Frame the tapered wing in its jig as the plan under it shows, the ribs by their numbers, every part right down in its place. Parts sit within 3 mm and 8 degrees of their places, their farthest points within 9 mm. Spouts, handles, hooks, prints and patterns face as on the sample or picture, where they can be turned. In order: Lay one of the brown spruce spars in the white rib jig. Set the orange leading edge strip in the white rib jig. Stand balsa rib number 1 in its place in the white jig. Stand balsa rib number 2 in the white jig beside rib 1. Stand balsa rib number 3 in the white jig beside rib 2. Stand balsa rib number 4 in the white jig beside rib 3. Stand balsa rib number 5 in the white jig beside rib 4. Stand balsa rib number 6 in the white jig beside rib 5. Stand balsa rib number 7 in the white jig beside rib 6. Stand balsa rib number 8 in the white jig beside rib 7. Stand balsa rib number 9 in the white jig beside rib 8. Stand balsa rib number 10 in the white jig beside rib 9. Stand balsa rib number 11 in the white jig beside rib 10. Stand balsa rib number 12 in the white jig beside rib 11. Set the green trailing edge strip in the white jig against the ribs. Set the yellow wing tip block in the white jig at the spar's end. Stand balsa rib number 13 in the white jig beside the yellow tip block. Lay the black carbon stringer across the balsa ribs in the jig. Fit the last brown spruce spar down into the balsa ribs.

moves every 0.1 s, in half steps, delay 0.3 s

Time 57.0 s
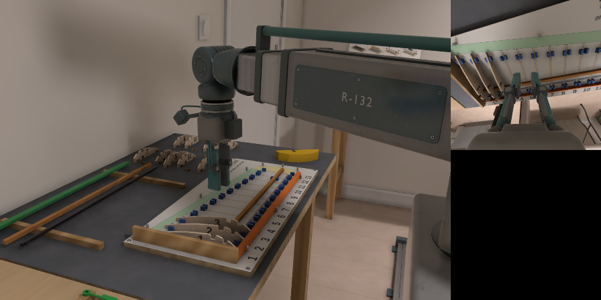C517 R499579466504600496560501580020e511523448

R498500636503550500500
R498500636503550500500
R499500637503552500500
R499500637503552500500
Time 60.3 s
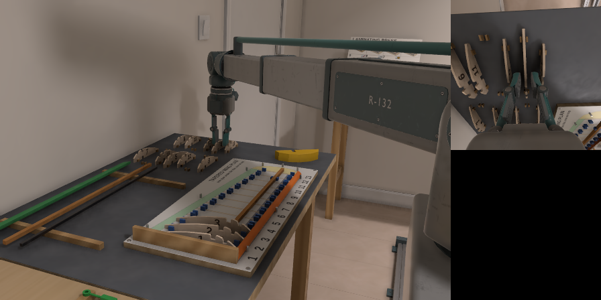C517 R498591578500600500593500463020e506533555

hold
hold
hold
hold
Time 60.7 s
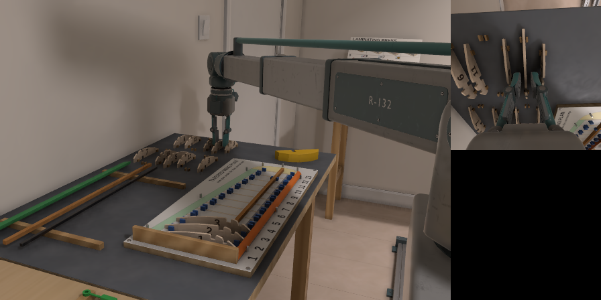C517 R498592578500600500593500463011e506534555

R500496500
R500478500
R500454497
R500432475500496500500
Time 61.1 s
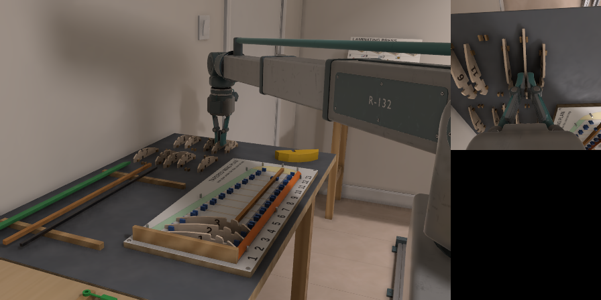C517 R498592578500600500593500463003e506534555

R502422448500490500500
R503436414500478500500
R503456388500468500500
R504480374500458500500
